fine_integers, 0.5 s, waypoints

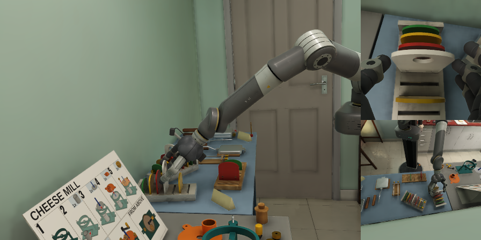R 683 513 938, 65 31 -69, 45 -89 2, 97, tips 0 -60 175, 30 73 178, 0 61 178, -30 73 178. Base. Camera -89 1503 1395, 56 -80 -20, -83 -56 -8
68304,51349,93824,-26778,-6461,-11449,9723,0,-5972,17521,3034,7285,17793,0,6080,17796,-3034,7288,17792,0,0,0

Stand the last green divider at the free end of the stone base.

67287,48903,100091,-26081,-7805,-11140,9704,0,-5927,17523,3034,7261,17796,0,6106,17791,-3034,7261,17796,-14,0,3
